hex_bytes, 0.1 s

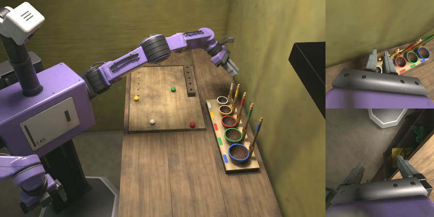R -369 876 443, 0 100 0, 73 0 68, 94. L 329 822 1080, 69 65 -32, -42 0 -91, 20. Base. Camera 1058, 0 70 71, 100 0 0

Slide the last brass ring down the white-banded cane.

8008008008008008000007F87FC80C800800800FFF800800800
